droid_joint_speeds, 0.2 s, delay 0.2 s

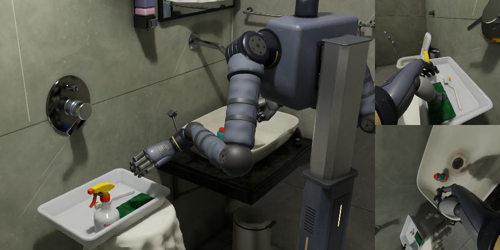R joints -26 12 -10 132 30 -57 92, 367 -64 960, 28 93 -23, 62 -36 -70, 0, tips 33 78 94, 28 107 124, 5 40 64, -10 38 58, -22 37 55. L joints -34 29 -1 124 -38 -83 138, 322 464 902, 60 29 -75, 25 -95 -18, 62, tips 15 -9 125, 21 -85 125, 4 -87 125, -12 -87 122, -28 -88 109. Torso joints 811. Base. Camera -911 1148 1622, 75 -54 -38, -58 -81 0

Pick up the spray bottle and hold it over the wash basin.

[-0.02, -0.01, 0.00, 0.02, 0.00, 0.00, 0.02, 1.00, 0.000, 0.000, 0.000, 0.000, 0.000, 0.000, 0.000, 0.000, 0.000, 0.000, 0.000, 0.000, 0.000, 0.000, 0.000, -0.10, -0.36, 0.60, -0.26, 0.15, 0.12, 0.47, 0.37, 0.000, 0.000, 0.000, 0.000, 0.006, 0.000, 0.000, 0.000, 0.000, 0.000, 0.009, 0.000, 0.000, 0.005, 0.000, -0.002, 0.000, 0.000, 0.00]
